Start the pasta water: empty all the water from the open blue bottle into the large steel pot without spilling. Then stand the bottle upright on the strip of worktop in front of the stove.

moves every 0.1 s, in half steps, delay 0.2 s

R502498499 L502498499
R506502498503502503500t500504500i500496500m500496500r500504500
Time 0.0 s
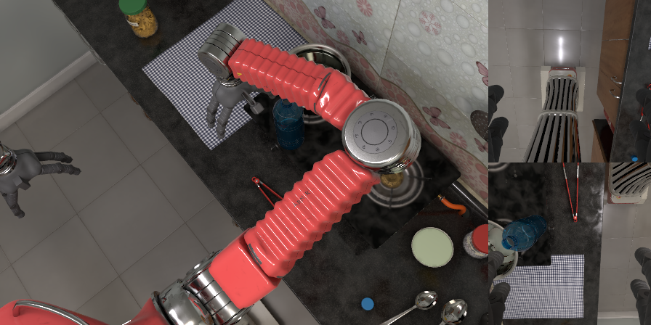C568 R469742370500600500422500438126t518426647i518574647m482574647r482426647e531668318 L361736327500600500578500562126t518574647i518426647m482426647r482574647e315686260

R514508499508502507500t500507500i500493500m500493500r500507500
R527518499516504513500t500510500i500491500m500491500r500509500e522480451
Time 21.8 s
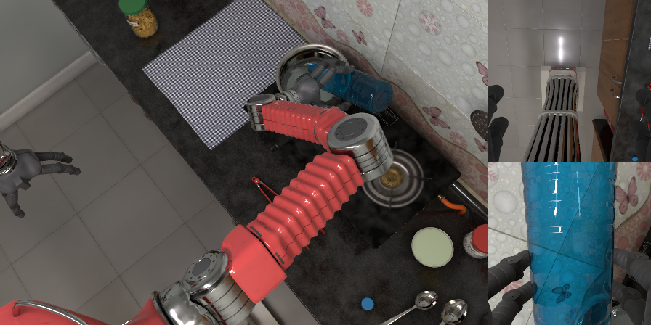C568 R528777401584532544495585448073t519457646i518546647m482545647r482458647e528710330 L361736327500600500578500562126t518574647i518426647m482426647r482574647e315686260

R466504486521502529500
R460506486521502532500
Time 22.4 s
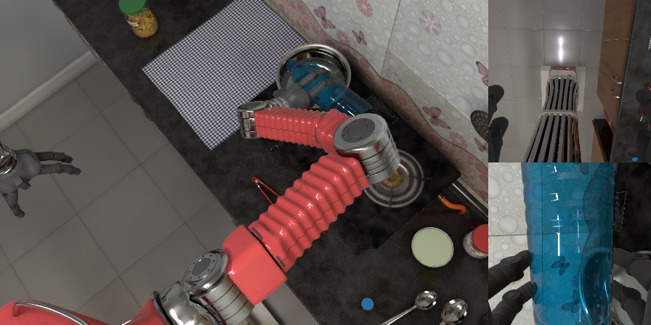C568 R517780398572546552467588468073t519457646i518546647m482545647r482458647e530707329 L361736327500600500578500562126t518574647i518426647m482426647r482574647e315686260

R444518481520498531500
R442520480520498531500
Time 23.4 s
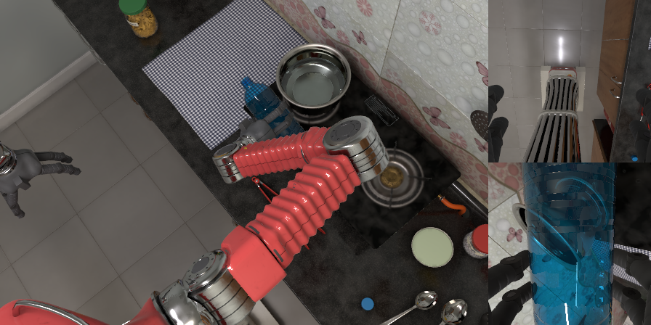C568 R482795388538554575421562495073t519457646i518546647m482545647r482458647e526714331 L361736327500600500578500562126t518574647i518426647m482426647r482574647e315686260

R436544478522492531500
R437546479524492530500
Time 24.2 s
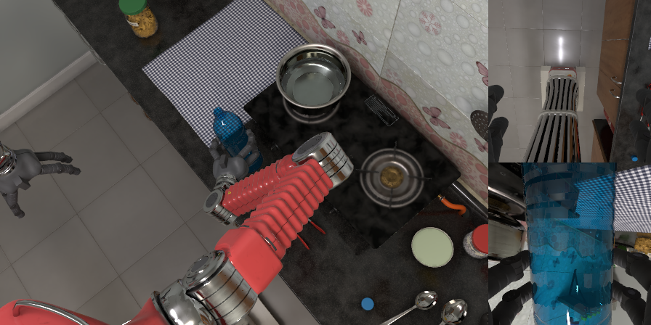C568 R454815381508535593403523500073t519457646i518546647m482545647r482458647e512738334 L361736327500600500578500562126t518574647i518426647m482426647r482574647e315686260

R474546490520492522500e460552486
R484536493517492517500
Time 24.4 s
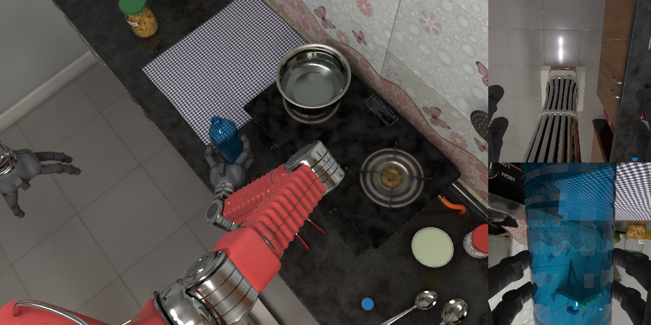C568 R449821380502527596401513498073t519457646i518546647m482545647r482458647e507746333 L361736327500600500578500562126t518574647i518426647m482426647r482574647e315686260

R489528496514494514500
R497520497508496509500
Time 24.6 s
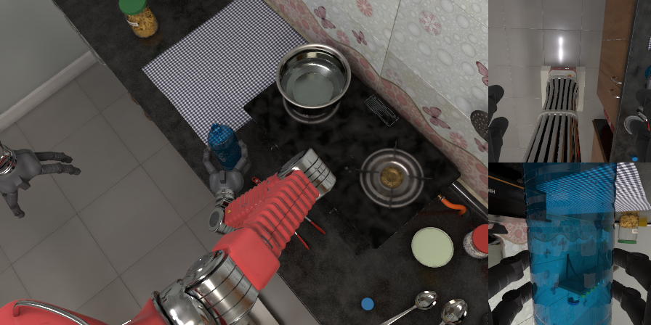C568 R447826379497520598400506496073t519457646i518546647m482545647r482458647e503752331 L361736327500600500578500562126t518574647i518426647m482426647r482574647e315686260

R500512497504496505500
R502504499503498503500
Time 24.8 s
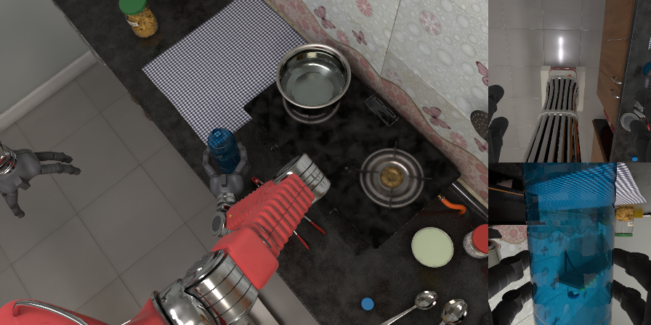C568 R446829379494515599400501494073t519457646i518546647m482545647r482458647e500755330 L361736327500600500578500562126t518574647i518426647m482426647r482574647e315686260

hold
hold
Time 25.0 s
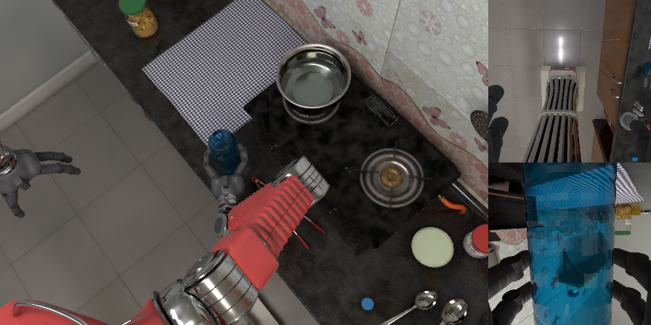C568 R446830379493514599400500492073t519457646i518546647m482545647r482458647e500757329 L361736327500600500578500562126t518574647i518426647m482426647r482574647e315686260

hold
hold
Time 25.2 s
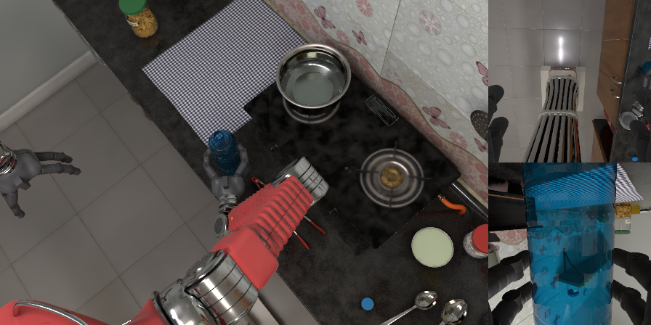C568 R446830378492513599400499493073t519457646i518546647m482545647r482458647e500757329 L361736327500600500578500562126t518574647i518426647m482426647r482574647e315686260

hold
R503496500
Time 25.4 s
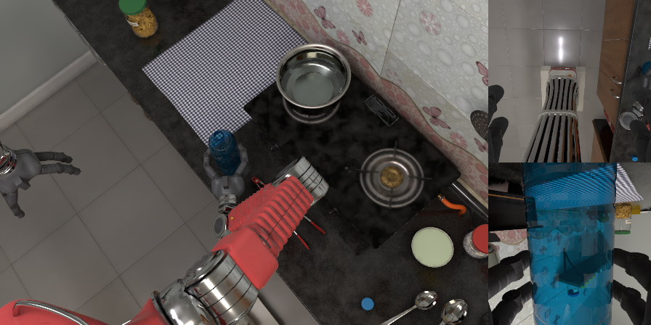C568 R446830379493513599400499493073t519457646i518546647m482545647r482458647e500757329 L361736327500600500578500562126t518574647i518426647m482426647r482574647e315686260

hold
hold
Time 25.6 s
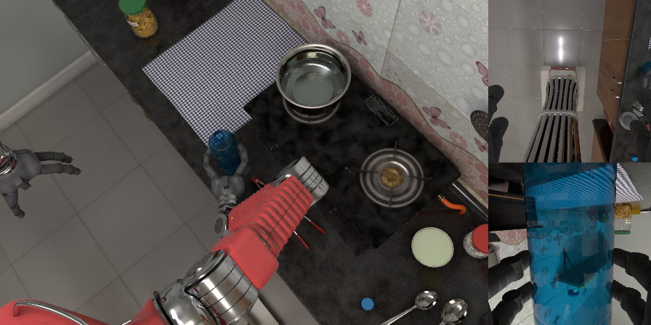C568 R446830379493513599400499493073t519457646i518546647m482545647r482458647e500757329 L361736327500600500578500562126t518574647i518426647m482426647r482574647e315686260

hold
R499498498
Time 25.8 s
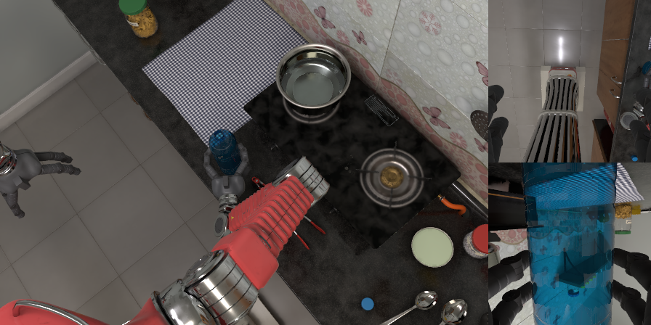C568 R446830379493513599400499493073t519457646i518546647m482545647r482458647e500757329 L361736327500600500578500562126t518574647i518426647m482426647r482574647e315686260

R500504500
R500508500
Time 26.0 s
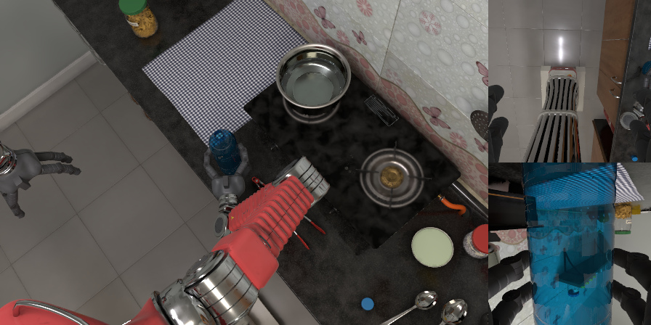C568 R446830379493513599400499493073t519457646i518546647m482545647r482458647e500757329 L361736327500600500578500562126t518574647i518426647m482426647r482574647e315686260

R502508499
R500508497
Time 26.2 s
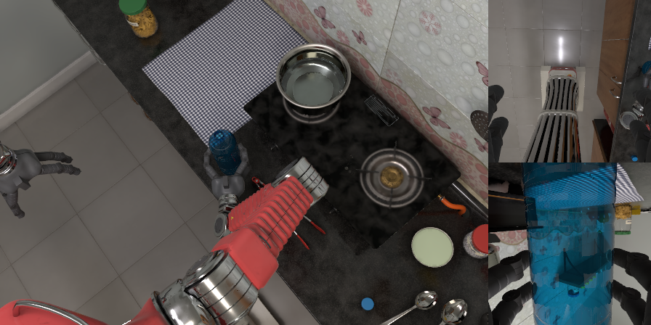C568 R446831379493513599400499493073t519457646i518546647m482545647r482458647e499757329 L361736327500600500578500562126t518574647i518426647m482426647r482574647e315686260

R502510499
R502510499
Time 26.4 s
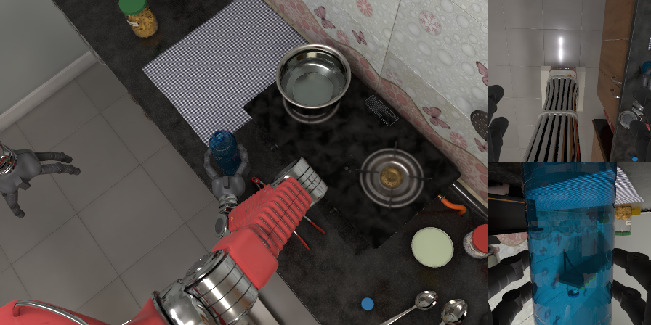C568 R446832379493513599400499493073t519457646i518546647m482545647r482458647e499758328 L361736327500600500578500562126t518574647i518426647m482426647r482574647e315686260

R500496497
hold
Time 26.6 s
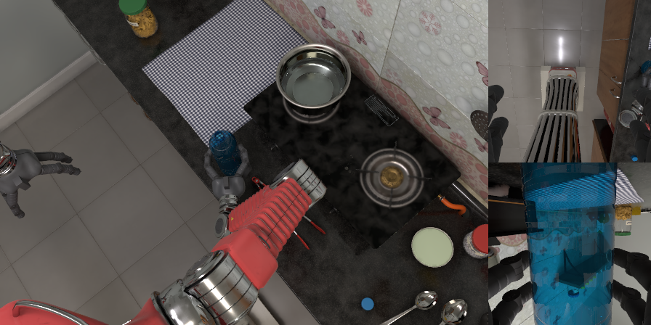C568 R446833379493513599400499493073t518457646i518546647m482545647r482458647e498759328 L361736327500600500578500562126t518574647i518426647m482426647r482574647e315686260

R502498499500500500500
R502498499
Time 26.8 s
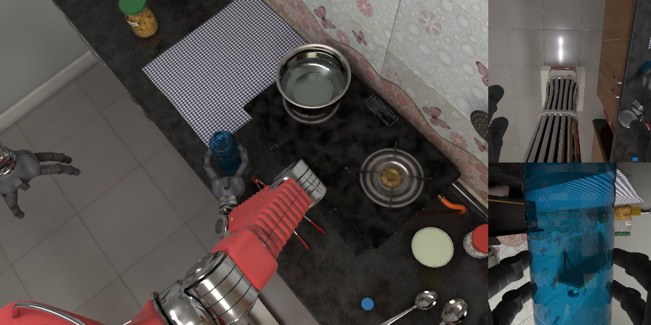C568 R446832379493513599400500493073t519457646i518546647m482545647r482458647e498759328 L361736327500600500578500562126t518574647i518426647m482426647r482574647e315686260

hold
hold
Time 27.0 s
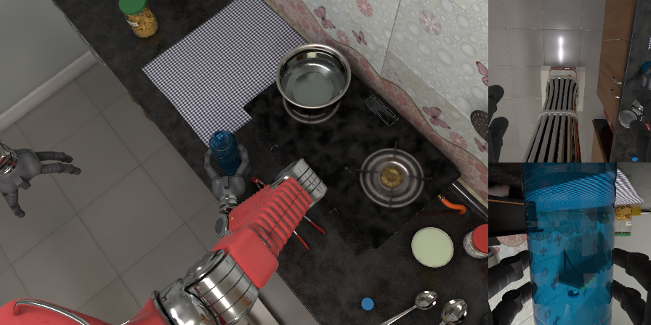C568 R446832379493513599400500493073t519457646i518546647m482545647r482458647e499758328 L361736327500600500578500562126t518574647i518426647m482426647r482574647e315686260

Rt500515498i500477497m500477497r500522497
Rt500505500i500492500m500492500r500507500
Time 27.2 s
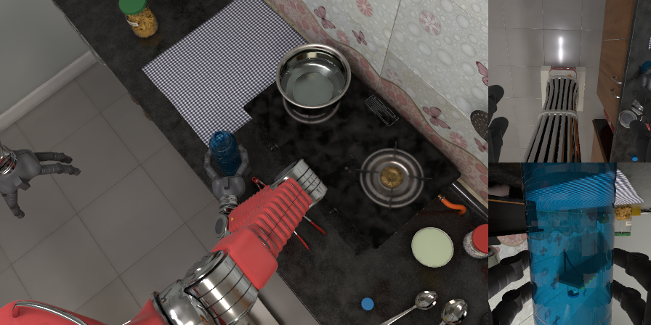C568 R446832379493513599400500493073t519457646i518546647m482545647r482458647e499759328 L361736327500600500578500562126t518574647i518426647m482426647r482574647e315686260

Rt500499500i500500501m500500501r500499500
Ri500501500m500501500
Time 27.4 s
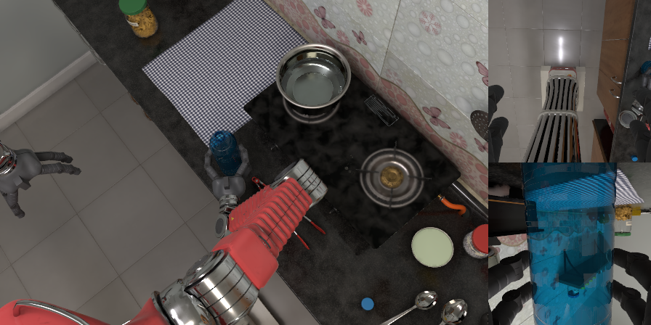C568 R446832379493513599400500493073t519457646i518546647m482545647r482457647e499758328 L361736327500600500578500562126t518574647i518426647m482426647r482574647e315686260

hold
Rt500501500i500499500m500500499r500501500
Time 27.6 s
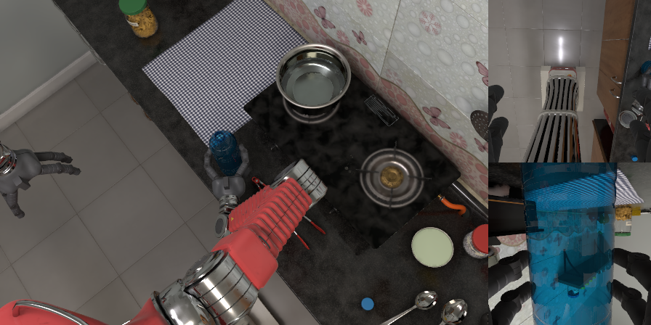C568 R446832379493513599400500493078t519455647i518549647m482548647r482455647e499758328 L361736327500600500578500562126t518574647i518426647m482426647r482574647e315686260

Rt500498500i500501500m500501500r500498500
Rt500493500i500505500m500505500r500493500
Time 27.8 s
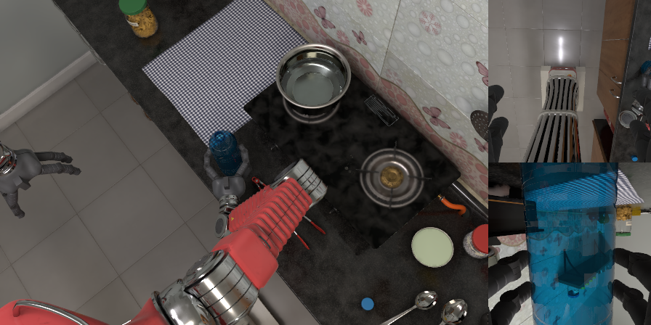C568 R446832379493513599400500493079t519455646i518550647m482549647r482455647e499758328 L361736327500600500578500562126t518574647i518426647m482426647r482574647e315686260

Rt500490500i500508500m500508500r500490500
Rt500494500i500506500m500505500r500493500
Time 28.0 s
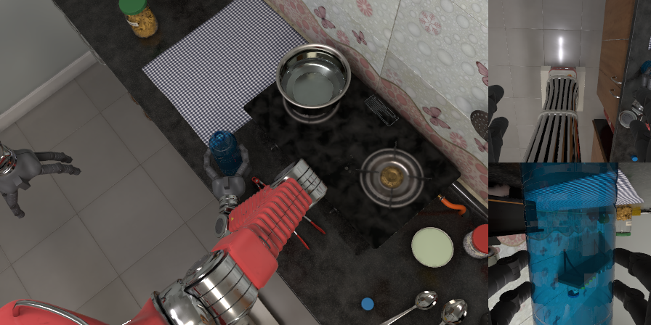C568 R446832379493513599400500493081t519453647i518550647m482550647r482454647e499758328 L361736327500600500578500562126t518574647i518426647m482426647r482574647e315686260

Rt500498500i500501500m500501500r500497500
Ri500498500m500498500
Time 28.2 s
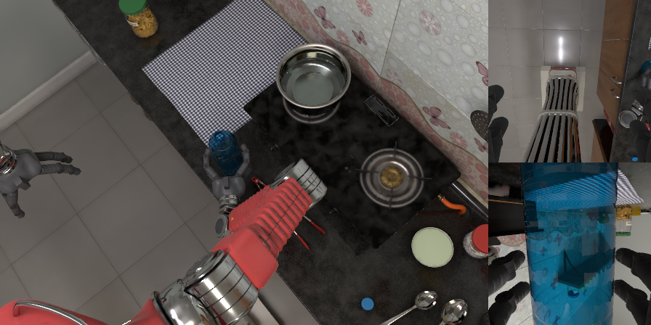C568 R446832379493513599400500493093t519446647i518555647m482555647r482447647e499758328 L361736327500600500578500562126t518574647i518426647m482426647r482574647e315686260

R499498496t500499500i500499500m500499500r500499500
R502496483t500495500i500503500m500504500r500496500
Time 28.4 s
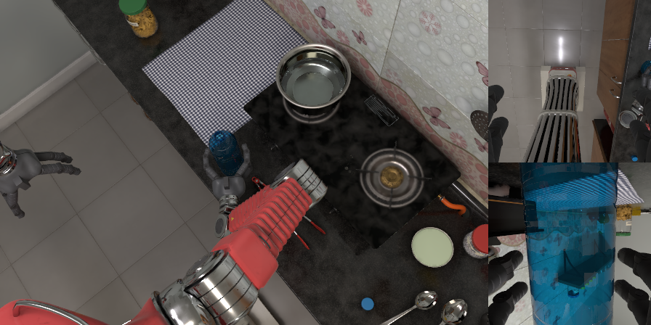C568 R446832379493513599400500493094t519446647i518556647m482555647r482446647e499758328 L361736327500600500578500562126t518574647i518426647m482426647r482574647e315686260

R504494466t500492500i500507500m500508500r500492500
R506490444t500490500i500510500m500510500r500490500
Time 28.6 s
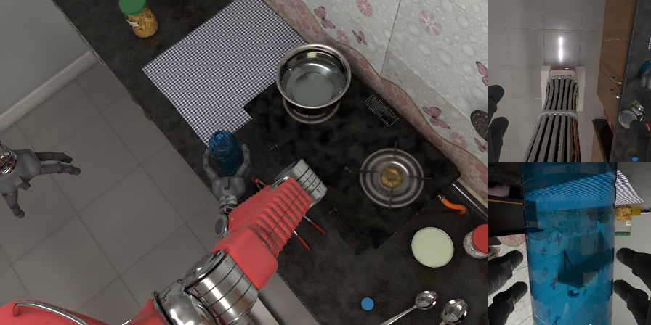C568 R446832378493513599400500493094t519445647i518555647m482554647r482445647e499759328 L361736327500600500578500562126t518574647i518426647m482426647r482574647e315686260

R505484427m500508500r500492500
R506480425
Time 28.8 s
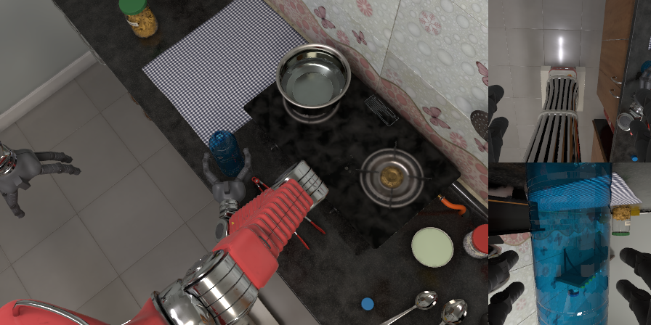C568 R446832374493513599400500493104t519440647i518560647m482560647r482440647e499759327 L361736327500600500578500562126t518574647i518426647m482426647r482574647e315686260

R506478434
R504480448
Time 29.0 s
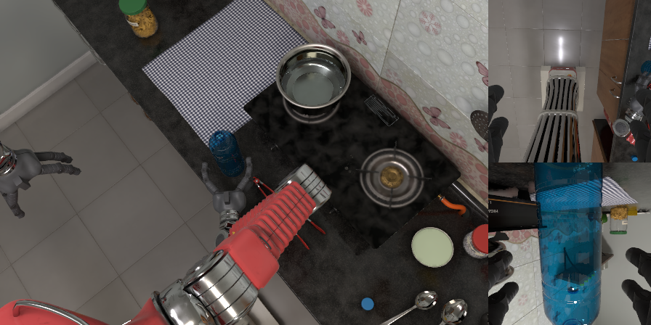C568 R447830365493513599400500493114t519435647i518565647m482565647r482435647e501760325 L361736327500600500578500562126t518574647i518426647m482426647r482574647e315686260

R504482461e500502497
R503486475
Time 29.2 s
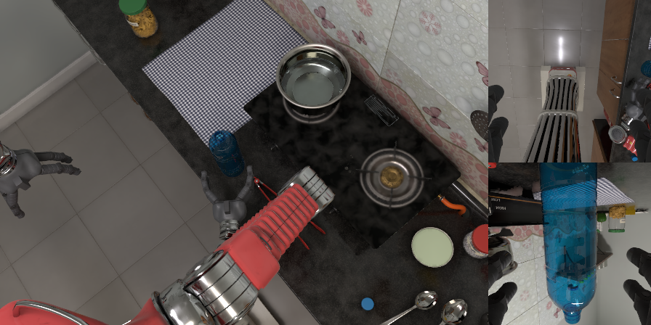C568 R447828359493513599400500493115t519434647i518566647m482566647r482434647e502760324 L361736327500600500578500562126t518574647i518426647m482426647r482574647e315686260

R501492486
R502496493
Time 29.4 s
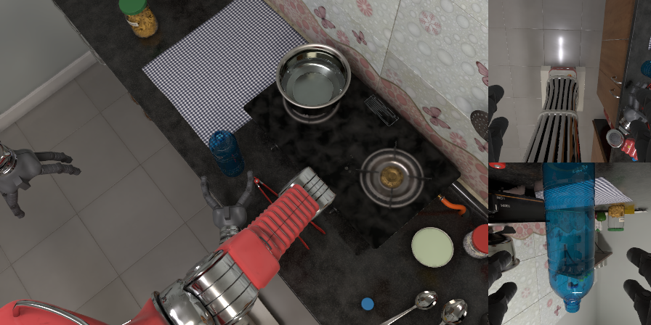C568 R448827355493513599400500493115t519434647i518566647m482566647r482434647e503760323 L361736327500600500578500562126t518574647i518426647m482426647r482574647e315686260

hold
hold
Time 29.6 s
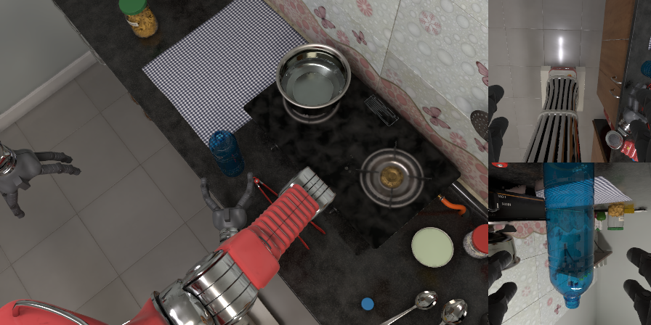C568 R448826354493513599400500493115t519434647i518566647m482566647r482434647e503760324 L361736327500600500578500562126t518574647i518426647m482426647r482574647e315686260

hold
hold
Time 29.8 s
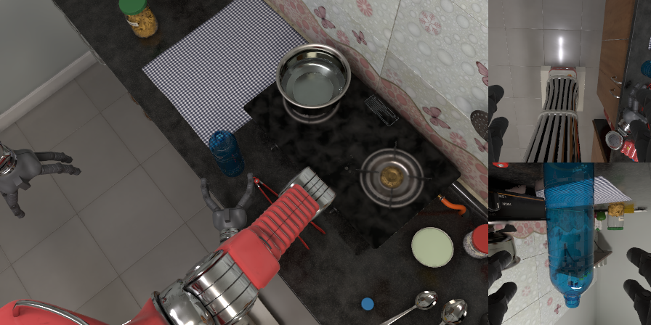C568 R448826354493513599400500493115t519434647i518566647m482566647r482434647e503760323 L361736327500600500578500562126t518574647i518426647m482426647r482574647e315686260

hold
hold
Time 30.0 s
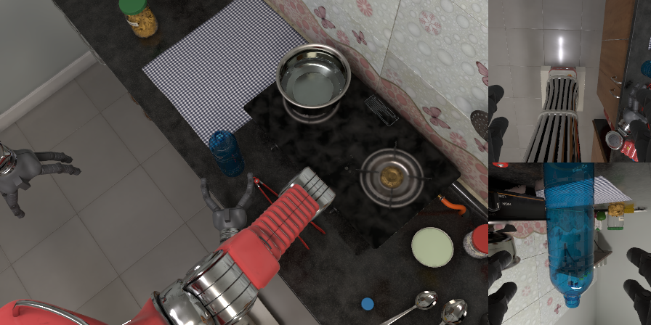C568 R448826354493513599400500493115t519434647i518566647m482566647r482434647e503760323 L361736327500600500578500562126t518574647i518426647m482426647r482574647e315686260

hold
hold
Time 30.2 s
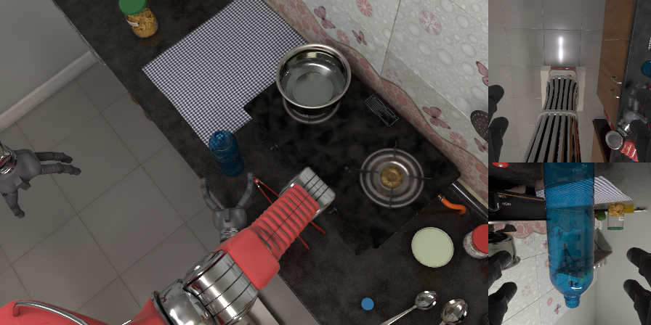C568 R448826354493513599400500493115t519434647i518566647m482566647r482434647e503760323 L361736327500600500578500562126t518574647i518426647m482426647r482574647e315686260

hold
hold
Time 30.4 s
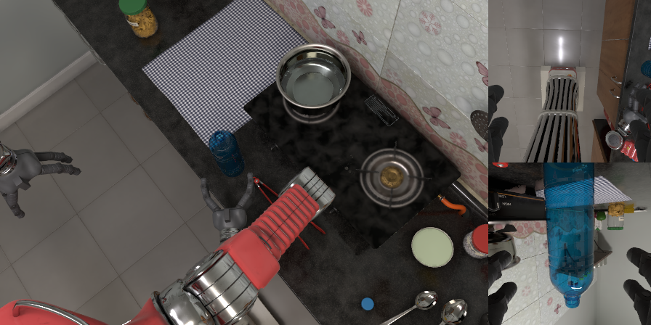C568 R448826354493513599400500493115t519434647i518566647m482566647r482434647e503760323 L361736327500600500578500562126t518574647i518426647m482426647r482574647e315686260

hold
hold
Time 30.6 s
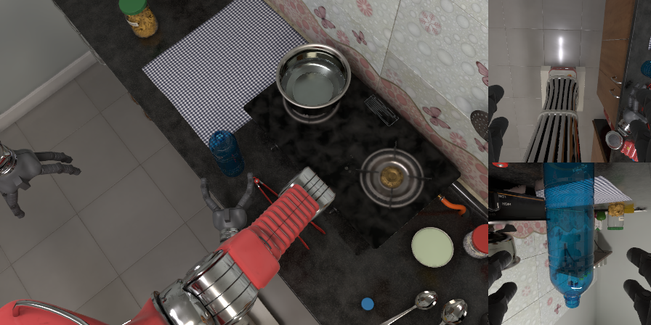C568 R448826354493513599400500493115t519434647i518566647m482566647r482434647e503760323 L361736327500600500578500562126t518574647i518426647m482426647r482574647e315686260

hold
hold
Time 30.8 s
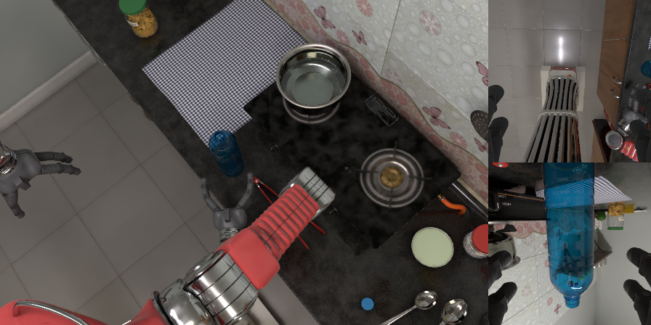C568 R448826354493513599400500493115t519434647i518566647m482566647r482434647e503760323 L361736327500600500578500562126t518574647i518426647m482426647r482574647e315686260

hold
hold
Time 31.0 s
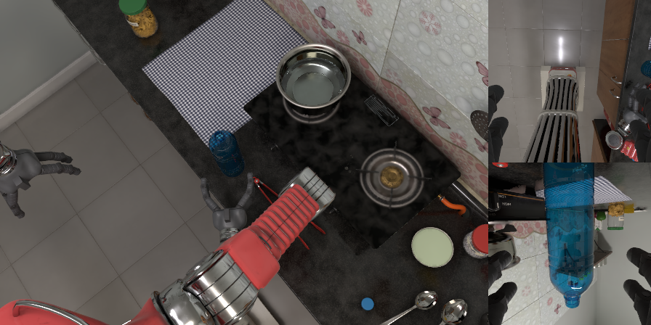C568 R448826354493513599400500493115t519434647i518566647m482566647r482434647e503760323 L361736327500600500578500562126t518574647i518426647m482426647r482574647e315686260

hold
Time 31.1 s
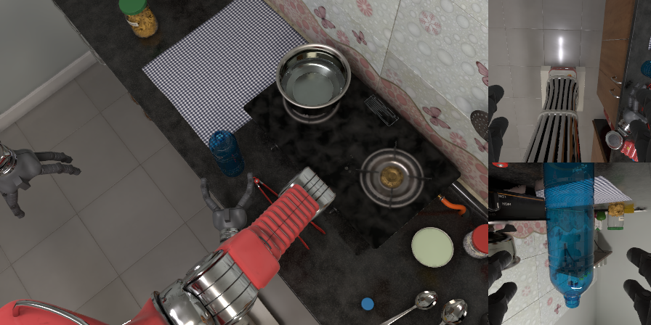C568 R448826354493513599400500493115t519434647i518566647m482566647r482434647e503760323 L361736327500600500578500562126t518574647i518426647m482426647r482574647e315686260

hold
hold
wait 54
done
